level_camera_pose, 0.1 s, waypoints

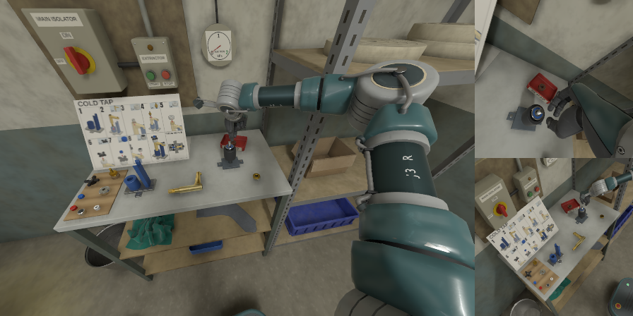R -20 361 532, 0 100 0, 13 0 99, 7, tips 15 33 123, 23 58 124, 6 53 119, -10 40 58, -22 41 52. Camera 524, 0 67 74, 100 0 0
R495590383500600500513500599007t500500500i500500500m500500500r500500500l500500500

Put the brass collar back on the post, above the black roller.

R505591375500600500513500599030t500487502i501514501m500517505r500500504l501498503
